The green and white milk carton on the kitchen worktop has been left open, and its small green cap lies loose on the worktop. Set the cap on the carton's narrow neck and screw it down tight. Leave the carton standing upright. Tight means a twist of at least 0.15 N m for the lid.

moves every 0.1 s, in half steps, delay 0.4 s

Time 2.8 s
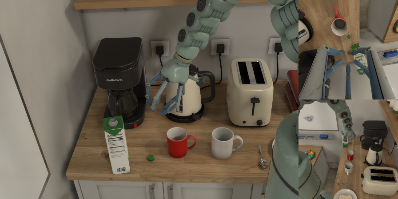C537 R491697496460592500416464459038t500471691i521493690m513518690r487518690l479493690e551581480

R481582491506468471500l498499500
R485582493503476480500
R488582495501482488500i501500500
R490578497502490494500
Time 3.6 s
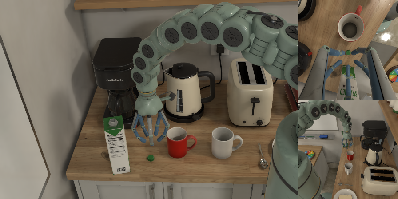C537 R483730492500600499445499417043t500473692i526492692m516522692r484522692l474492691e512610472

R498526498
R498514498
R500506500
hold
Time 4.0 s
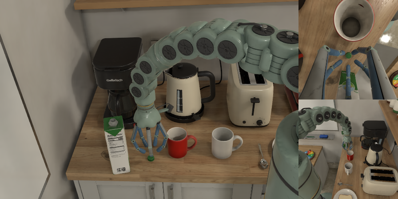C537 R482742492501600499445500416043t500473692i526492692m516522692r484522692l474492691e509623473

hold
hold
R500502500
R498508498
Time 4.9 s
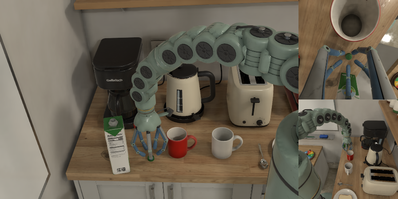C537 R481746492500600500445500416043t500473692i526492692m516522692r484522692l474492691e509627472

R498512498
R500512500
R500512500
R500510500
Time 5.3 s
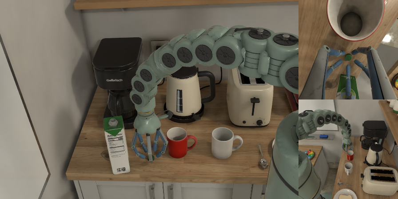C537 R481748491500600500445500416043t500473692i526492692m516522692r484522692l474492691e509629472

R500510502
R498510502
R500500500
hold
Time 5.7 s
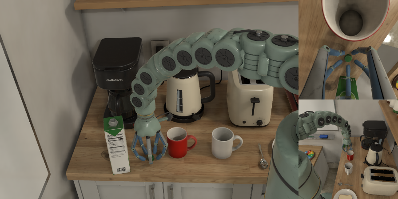C537 R481751491500600500445500416043t500473692i526492692m516522692r484522692l474492691e509632472

hold
hold
hold
hold
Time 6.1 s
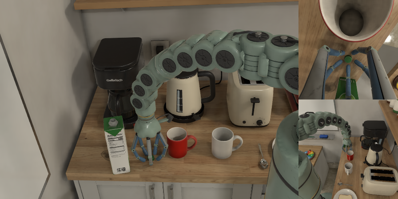C537 R481752491500600500445500416043t500473692i526492692m516522692r484522692l474492691e509633472

Rt500501500i499500500m499499500r501499500
R498500502t500505500i495502500m497495500r503496500l504501500
Rt500505500
Rt500505500i495502500m497495500r503496500l505501500
Rt500505500i495502500m497495500r503496500l504501500
Rt500505500i495502500m497496500r503496500l504501500
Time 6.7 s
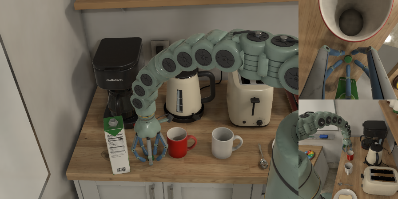C537 R481752491500600500445500416042t500473692i526492692m516522692r484522692l474492691e509633472

Rt500505500i495502500m497495500r503496500l505501500
Rt500501500i494502500m499499500r503495500l504501500
Rt500502499i497501499m498498499r502498499l501500499
Rt500508497i490503496m494491496r506492496l508503497
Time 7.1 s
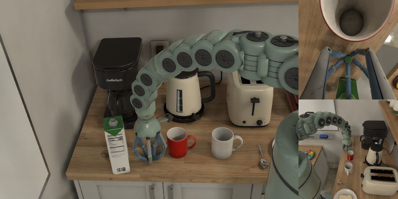C537 R481752491500600500445500416028t500480692i519494692m512516692r488517692l480493691e509633472

Rt500514495i483506493m489485493r510486493l516505494
Rt500516494i479507491m487482491r513482491l520506492
hold
R500490500
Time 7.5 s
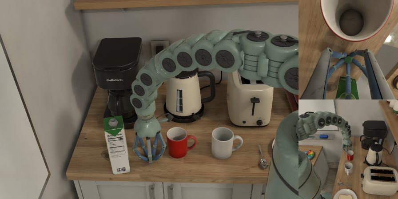C537 R481752491500600500445500416025t500481692i517494693m511515692r489515693l482494692e509633472

R500472500
R500446500500498500500
R500424498500492500500
R498402498500482498500
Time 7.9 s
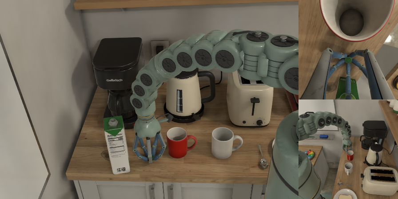C537 R481752491500600500445500416022t500484691i515495692m510514692r490514692l483495691e509633472

R496386500498472498500
R494378498498460498500
R492376497498452498500
R484376495500448498500
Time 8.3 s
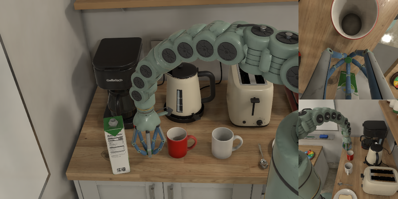C537 R480741491499600501447500415022t500484691i515495691m510514692r490514692l483495691e509623472

R475378494500446498500
R463384489498446498500
R447390484498446498500
R432416481500446498500
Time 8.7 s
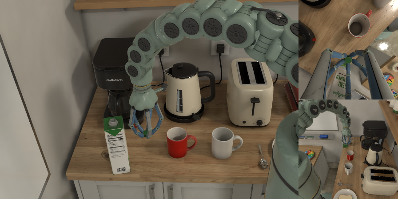C537 R479717491499600501471500404022t500484691i515495691m510514692r490514692l483495691e512602469

R422450476500446498500e457524487
R424480477498450498500e451552492
R434502481498456500500e456566495
R449512486500464502500e464566495
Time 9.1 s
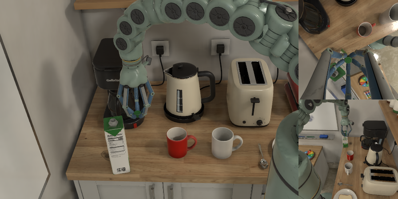C537 R472692489499600501509501400022t500484691i515495691m510514691r490514692l483495691e512588464

R463514489500474502500e471558492
R477512492500486500500e481544491
Re492522495
hold
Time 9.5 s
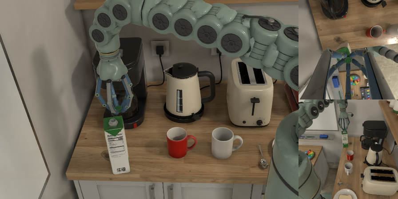C537 R457685484500600500543500410022t500484691i515495691m510514692r490514692l483495691e503596462

hold
hold
Ri481507491m486483491l519507492
R500504500m486484491l519507492
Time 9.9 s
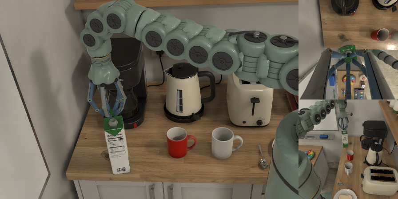C537 R452687483500600500553500415022t500484691i515495691m510514692r490514692l483495691e499606461

R500510500m486484491l519507492
R500512502i481507492m486484491l519508492
R502512502i482507492m486484492l519508492
R500512500i482507492m486484492l519508492
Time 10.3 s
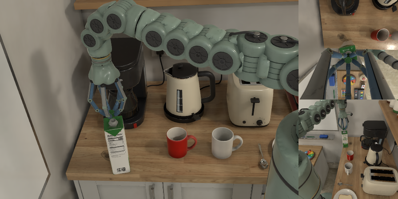C537 R452687483500600500553500416022t500484691i515495691m510514691r490514692l483495691e499606460

R500510500i482507492m486484492l519508492
R500510502i482507492m486484492l519508492
R502510502i482507492m486484491l519508492
R500512500i482507492m486484491l519508492
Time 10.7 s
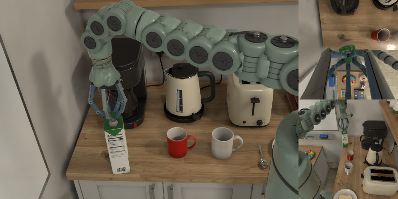C537 R452689483500600500554500416022t500484691i515495691m510513691r490514692l483495691e499606461

R500512500i482507492m486484492l519508492
R500512500i482507492m486484492r513482491l519508492
R500510500i482507492m486484492l519508492
R500512500i482507492m486484492l519508492
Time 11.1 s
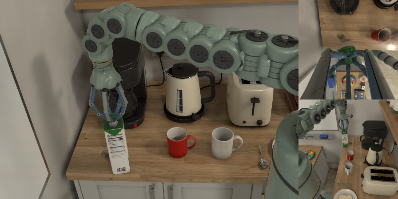C537 R452692483500600500553500416022t500484691i515495691m510514691r490514692l483495691e499607461

R500512500i482507492m486484492l519508492
R500512500i482507492m486484491l519508492
R500500500i482507492m486484492l518508492
Rt500514495i482507492m486484492l518508492
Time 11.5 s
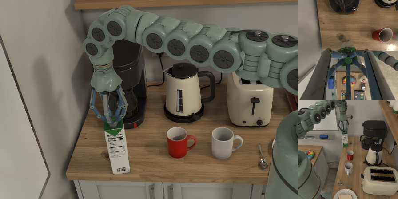C537 R452694483500600500553500416022t500484691i515495691m510514691r490514692l483495691e499607461

Ri482507492m486485492l519509492
Ri482507492m486485492l518509492
Ri482507493m486484492l518509492
Ri482507493m485484492l518509492
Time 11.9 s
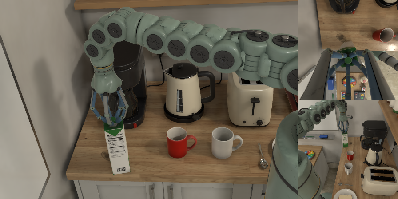C537 R452695483500600500553501415022t500484691i515495691m510514691r490514691l483495691e499608461

R500500500500504500500t500517493i478509490m483481489r516478488l522510490
R500504500500530502500t500526488i466512482m476471481r523468480l534514482
R500506500500560502500t500527487i464513481m475470480r524467479l536514481
R500508498500582500500i464513481m475470480r524466479l536514480
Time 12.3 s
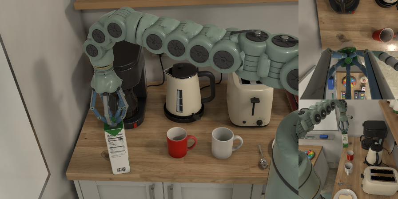C537 R452695483500600500553500416022t500484691i515495691m510514691r490514691l483495691e499608461

R500508498500592500500i464513481m475470480l536515480
R500508498500596500500i465513481m474470480r524467479l536515480
R500508498500596500500i465513481m474470480l536515481
R500508498500596500500i465513481m474470480l536515481
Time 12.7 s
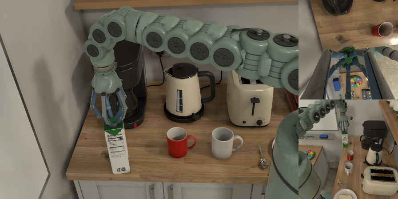C537 R452695483499600500534501406021t500484691i515495691m510513691r490514691l484495691e499606461

R500508498500596500500i465513481m474470480l536515480
R500508500498596498500i465513481m474470480l536515480
R500508500498596498500i465513481m474470480l536515480
R498508500500596500500i465513481m474470480l536515480
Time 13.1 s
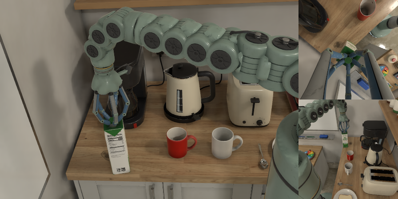C537 R452695483499600501468500405021t500485691i514495691m510513691r490514691l484495691e498606458

R500508498500598500500i465513481m474470480l536515481
R498506500500598500500i465513481m474470480l536515481
R498506500500596498500i465513481m474470480l536515480
R500506500500596498500i465513481m474470480l536515480
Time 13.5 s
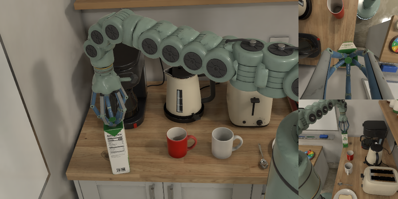C537 R452696483500600500415500448021t500485691i514495691m510513691r490514691l484495690e496609456

R498508500500596500500i465513481m474470480l536516480
R500506500500598500500i465513481m474470480l536516480
R500506502500598500500i465513482m474470480l536516480
R500508502498596500500i465513482m474470480l536516480
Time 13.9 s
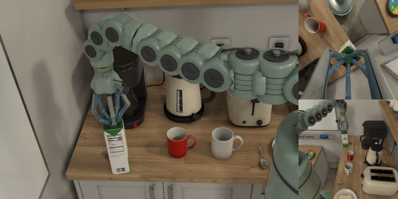C537 R452696482500600500401500515021t500485691i514495691m510513691r490514691l484495691e496614455

R500508502498596500500i465513482m474470480l536516480
R500506502500596500500i465513482m474470480l536516480
R500506502500596500500i466513482m474470480l536516480
R500508500500598500500i466513482m474470480l536516480
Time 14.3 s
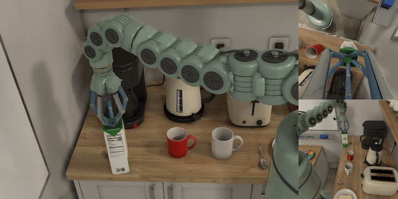C537 R452696482500600501434499575021t500485691i514495691m510513691r490514691l484495691e495615455

R500508502498580500500i466513482m473470480l536516480
R502508502498542500500i466513482m473470480l536516480
Ri466513482m473470480r524466479l536516480
R500506500500502498500i466513482m473470480l536516480
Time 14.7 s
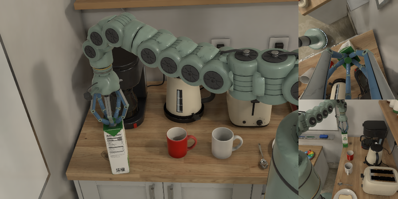C537 R452696482500600500497500600021t500485691i514495691m510513691r490514691l484495691e496615455

Ri466513482m474471480l536516480
Ri466513482m473470480l536516480
R502508500t500529486i462515479m471467477r527462474l540517477
R502512502t500533484i457516475m468463473r530458470l544519473
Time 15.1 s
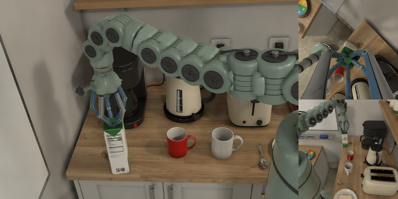C537 R452696483499600500533501594021t500485691i515495691m510513691r490514691l484495690e496615456

R502516502500500500500t500533483i457516474m468462472r531457469l545519472
R502518500500506500500i457516474m468462472r530458470l545519472
R502518500500514498500i457516474m468462472r530459470l545519472
R502520502500526498500i457516474m467462471l545519472
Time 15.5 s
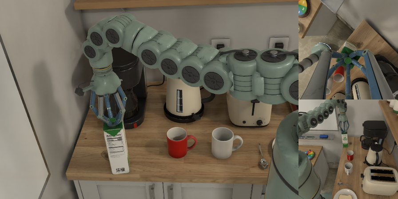C537 R452696482500600500533500594020t500485691i514495691m510513691r490514691l484495690e496616456

R502520502498534498500t500534482i454515472r529459471l545515473
R502520500498538498500
R502522502498538498500
R502522500500538500500
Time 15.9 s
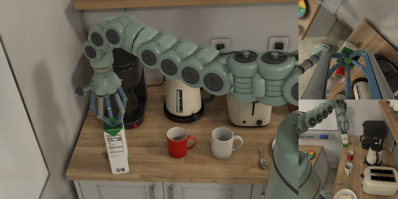C537 R452696483499600500538500593020t500485690i514495691m510513691r490514691l484495690e496616455

R502522500500538498500
R502522500500538498500
R502522502498540498500
R502522500498540498500
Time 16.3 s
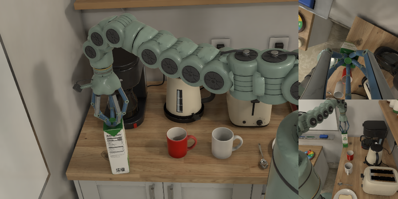C537 R452696483499600500560500580020t500485690i514495690m509513691r490514691l484495690e496616456

R502524502498538498500
R502522500500530498500
R502522500500520498500
R498502502500496500500
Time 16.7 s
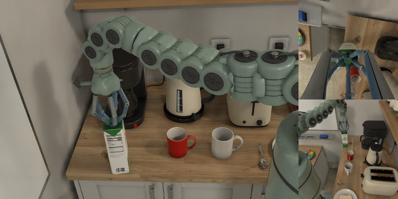C537 R452696483499600501580500560020t500485690i514495690m510513691r490514691l484495690e496616455

R498502502
hold
hold
hold
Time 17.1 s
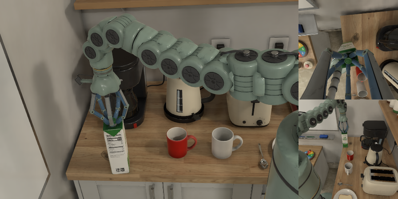C537 R452696483499600501591500542020t500485690i514495690m510513691r490514691l484495690e495616456

Rt500526488i464512481m477469481r523468481l536512482
R500502500t500509496i487504495m492489495r508488495l513504495e500484502
R500498500t500499500i501500500m500501500r500500501l499500500e500478504
R500492502t500499500r499501500e500476506
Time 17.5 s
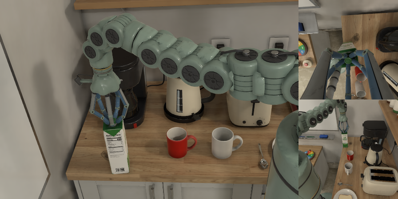C537 R452696483499600501589500546020t500485690i514495690m510513691r490514691l484495690e496615456

R498482500500500502500t500499500i501500500m501501500r499501500l499500500e504462504
R500472502502500506500t500499499i501500499m501501499r499501499l499500499e510442493
R504468502505500510500t500495500i506498500m503504500r498503500l496499500e517426487
R508470495505500510500t500488500i512496500m507509500r494508499l489496500e527420488
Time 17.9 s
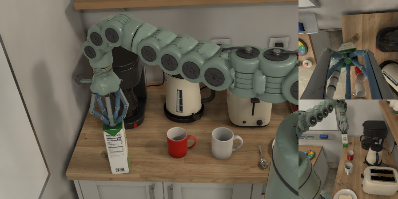C537 R452696483500600501589500546023t500483691i516495691m510514691r489515692l483494691e496613456

R510474493505500512500t500484501i516495501m509513501r491512500l485495501e529426490
R510476495507500512500t500482501i517494501m510514500r490514500l483494501e531436490
R508476493507500512500t500483500i517495500m510514500r490514500l483494500
R514470495507500516500t500487500i513496500m508510500r493510500l488496500
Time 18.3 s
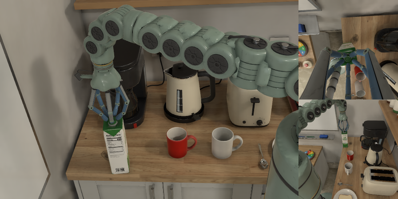C537 R451691483496600502589503546029t500481690i518494691m512517691r487518691l480494690e498602455

R522468492509500517500
R525462486509500519500
R527464484510500521500
R533468484512500523500
